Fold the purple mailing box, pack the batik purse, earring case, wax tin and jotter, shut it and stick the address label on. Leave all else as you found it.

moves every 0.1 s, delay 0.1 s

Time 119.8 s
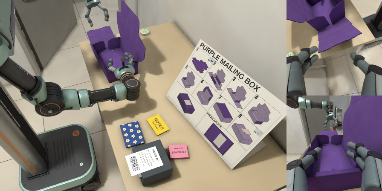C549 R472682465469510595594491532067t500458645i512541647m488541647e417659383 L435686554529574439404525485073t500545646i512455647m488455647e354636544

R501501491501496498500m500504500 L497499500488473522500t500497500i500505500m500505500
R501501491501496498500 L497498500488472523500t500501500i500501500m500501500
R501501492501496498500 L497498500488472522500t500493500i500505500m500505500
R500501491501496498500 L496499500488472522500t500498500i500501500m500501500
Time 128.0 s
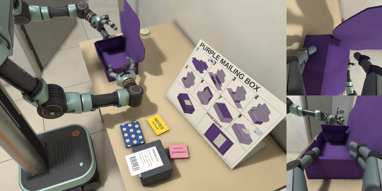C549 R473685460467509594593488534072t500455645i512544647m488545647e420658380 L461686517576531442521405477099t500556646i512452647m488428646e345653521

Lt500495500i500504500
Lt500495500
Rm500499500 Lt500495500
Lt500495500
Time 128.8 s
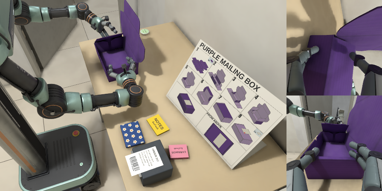C549 R473685460467509594593488534072t500454645i512544647m488544647e420658380 L461687517576535445523407472084t500545646i512458647m488429647e344653520

L501502496512497503500i500505500
L502502496512498503500t500498500i500505500
Rm500501500 L502503496512498504500t500497500
Rm500501500 L502503496512497504500t500497500i500500499
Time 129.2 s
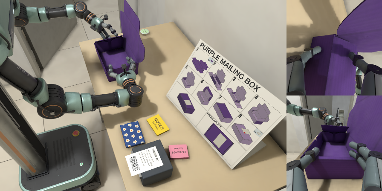C549 R473685460467509594593488534072t500455645i512544647m488544647e420658380 L461689515576547455528414457080t500543646i512462647m488429647e342654518

L501503497512497503500t500497500i500499500
L501503497512497503500t500508500i500501500
Rm500499500 L501502498513497503500t500503500i500505500m500505501
Rm500499500 L501502498513498502500
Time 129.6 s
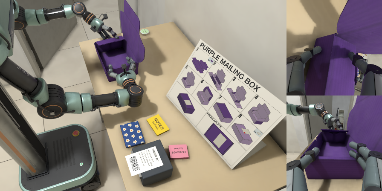C549 R473685460467508594593488534072t500455645i512544647m488544647e420658380 L462690514575558469534426443081t500546646i512464646m488432647e341656513

Rm500499500 L501502498514498502500i500504500m500504501
Rm500501500 L501502498514497502500t500498500i500503500m500503501
Rm500501500 L501502498514497502500t500498500
Rm500501500 L501503498514497502500t500498500i500502500
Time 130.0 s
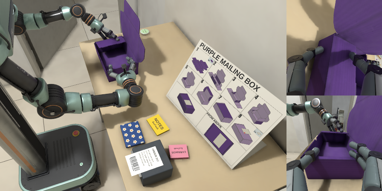C549 R473685460467508594593488534072t500455645i512544647m488545647e420658380 L462690514575564482538437432076t500544646i512467646m488435648e342659505

Rm500499500 L501503499514497503500t500498500i500502500m500501500
Rt500499501 L501504500514497503500t500498500i500502500m500502500
L502504500515498502500t500496500i500504500m500504500
L502505500516499501500t500496500
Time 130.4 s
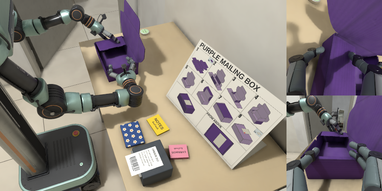C549 R473685460467508594593488534072t500455646i512544647m488544647e420658380 L462692513573568500542456421070t500542646i512470646m488438648e344662493

L502505501515498501500t500496499i500504499m500503499
Rt500499500 L502506501515498502500t500496499i500504499m500503499
L501506501515498502500t500495500i500504500m500503500
L499507502514499503500t500495500i500504500m500503500
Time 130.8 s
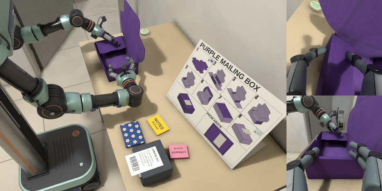C549 R473685460467508594593488534072t500455646i512544647m488544647e420658380 L462693514572568514544472415063t500538645i512474646m488442648e346663480

L497509503513499505500i500503500m500503500
L496510503513500506500t500495500i500503500m500503500
L496509503512500505500i500503500m500503500
Rt500499500 L497507502508500504500t500495500i500503500
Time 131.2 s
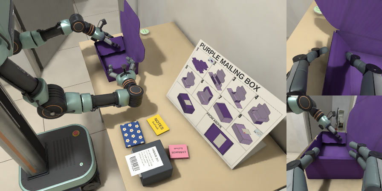C549 R473685460467508594593488534072t500455646i512544647m488544647e420658380 L461696515568568527545490411057t500535645i512478646m488445648e347662471

Lt500495500i500503500m500503500
Li500503500
Lt500495499m500503499
Rt500499500 Lt500495499i500503499m500503499
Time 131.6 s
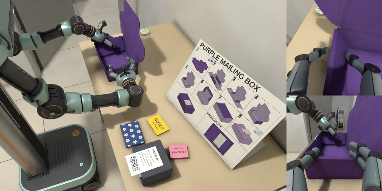C549 R473685460467508594593488534072t500455646i512544647m488544647e420658380 L461697515567569529546493411051t500533645i512481646m488448648e348662470

Lt500495499m500503499
Lt500494499i500503500m500502500
Lm500502500
Rt500499500 Lt500494499i500502500m500502500
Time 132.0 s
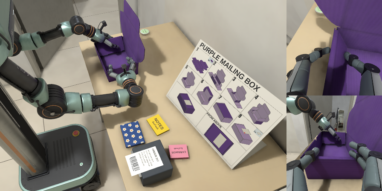C549 R473685460467508594593488534072t500455645i512544647m488544647e420658380 L461697515567569529546493411046t500531645i512484645m488451647e348662470

Lt500494499i500503500m500502500
Lt500493499i500503499m500503500
Rm500500499 Lt500492499i500504499m500504500
Rm500500499 Lt500491498i500505499m500504500
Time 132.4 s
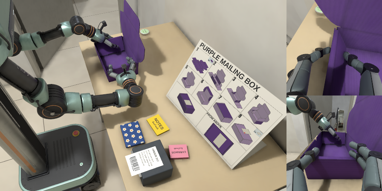C549 R473685460467508594593488534072t500455645i512544647m488544646e420658380 L460697515566569529546494411042t500529645i512485645m488455647e348662470

Rm500501500 Lt500490498i500507499m500505500
Lt500490498i500508498m500505500
Lt500490498i500510498m500506500
L500500501t500489497i500512496m500506499
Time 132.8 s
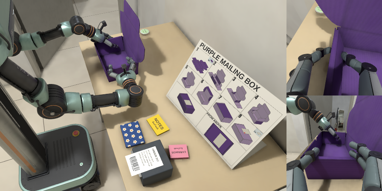C549 R473685460467508594593488534072t500455645i512544647m488545646e420658380 L460697515566569529546494411031t500522644i512487646m488461647e348662470

Lt500489497i500513496m500506499
Lt500489497i500515495m500506499
Lt500489497i500516495m500506500
Rm500500501 L501500501501501500500t500488497i500517494m500505500
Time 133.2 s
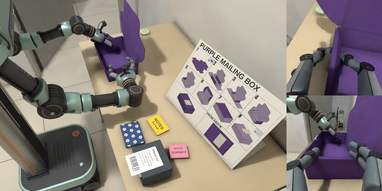C549 R473685460467508594593488534072t500455645i512544647m488545646e420658380 L460697515567569529546494411024t500520645i512489647m488468646e348662470

L503502503506506501500t500486496m500505500
L505504505510510501500t500485495i500519493m500505499
Rm500499500 L504504505508508501500t500487496i500517494m500501499
R498511500500501498500 Lt500491497i500514495m500497500
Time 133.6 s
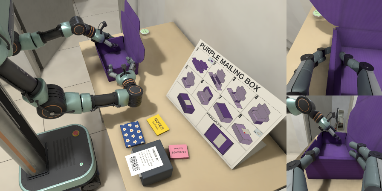C549 R472685460468508594594488533072t500456645i512544647m488545647e420658380 L461697516569566529538502407022t500520645i512488648m488473645e347662471

Rt500497501 Lt500488496i500519492m500499500
Rt500497500 Lt500487496
Rm500498499 Li500520492
Rt500497500 Lm500501500
Rt500496500
hold
L501508503
L501513503
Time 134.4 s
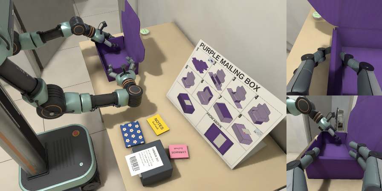C549 R473685460468508594594488533072t500455646i512544647m488544646e420658380 L461697516569566529537502407023t500521645i512489648m488472645e347662472

Rt500496500 L501517503
L501519503t500484494i500516494
Rt500495500 L501522503
L501524504
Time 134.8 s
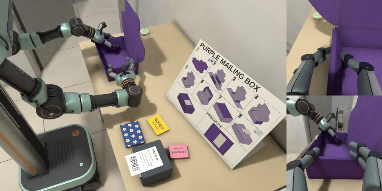C549 R472685460468508594594487533071t500456646i512544647m488545646e420658380 L461698516571564530537502407023t500520645i512488648m488472645e346662472

Rt500494500m500498501 L500528505
L498530506
L498531506
Rt500493499m500498500
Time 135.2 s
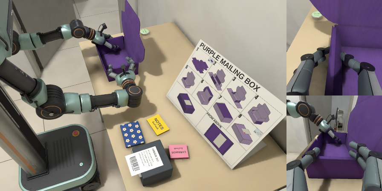C549 R472685460468508595594487532071t500456646i512544647m488545647e420658381 L462700516572563529537501407024t500521644i512487648m488472645e347662473

hold
hold
hold
Rt500493500 L497525505
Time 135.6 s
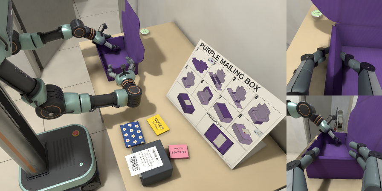C549 R472685460469508595594487532072t500455645i512544647m488544647e420658381 L462700516571564529537501407025t500521644i512487648m488472645e347662473

L497517504t500476491i500524489m500507498
L498507503t500468485i500530485m500514496
L498502502
L498499502i500531484
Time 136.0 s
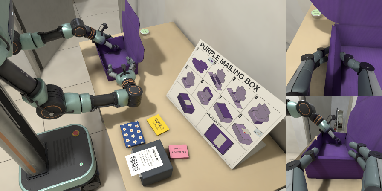C549 R473685460468508595594488532074t500452646i512544647m488542647e419659380 L462700516569566529537502407014t500516644i512487648m488483642e347662472

Rm500501500 Li500532483m500502500
Rt500498500 L499498500t500478489i500535482m500505499
Rm500503500
Rt500499500 L500499501i500536481
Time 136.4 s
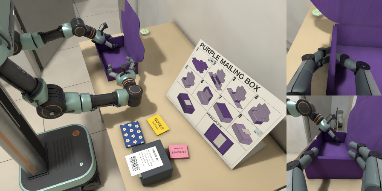C549 R473685461468508594594488533074t500453646i512544647m488543647e419659380 L461699517568567530537503407004t500509643i512489649m488487642e347662472

Rt500499499m500503499 Lt500477487i500538479m500504499
Rt500499499
hold
Rt500499500m500503500
hold
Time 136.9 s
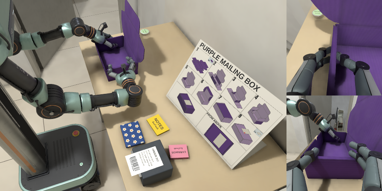C549 R472686460468508594594488533072t500454645i512544647m488544646e419659380 L461699517569566530537503407004t500509643i512490649m488488642e347662472

hold
Rm500503500
hold
Rt500499501 L502501501
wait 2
Rm500503501
hold
L501501500t500479489i500533482m500501500
Rm500502500 L501505501t500483493i500530485m500497501
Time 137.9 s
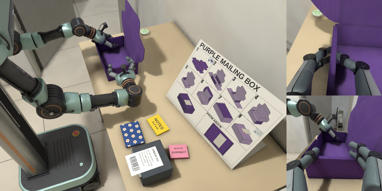C549 R472686460468508594594488533073t500455646i512544647m488545647e419659380 L462699517569566530537503407004t500509643i512490649m488488642e347662472

L500509501t500487494i500528486m500495501
Rt500498500m500501500 L500513501t500489496i500526488m500494502
L500519501t500491496i500525489m500494502
L499523502t500489495i500522491m500495502
